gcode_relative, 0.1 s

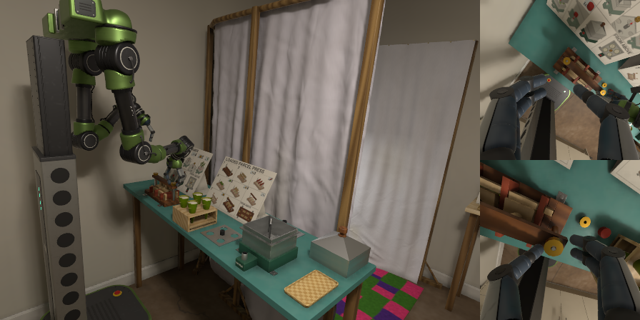R 443 -5 931, 2 -3 -100, 49 -87 4, 40, tips 0 -34 146, 12 23 147, -12 23 146. L 390 254 1141, 16 1 -99, 56 -82 8, 41, tips 0 29 145, 12 -29 147, -12 -28 146. Base. Camera -300 -1357 1436, 65 72 -23, 75 -66 6

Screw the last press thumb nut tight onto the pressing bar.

T1 G91 G1 X-1.0 Y2.4 Z-0.2 A0.0 B0.0 C0.0 S33.8
T1 M100 (thumb) 0.0 5.4 -0.2
T1 M100 (index) 0.0 7.0 -1.0
T1 M100 (middle) 0.0 7.0 -1.0
T2 G91 G1 X0.0 Y0.0 Z0.0 A0.0 B0.0 C0.0 S40.5
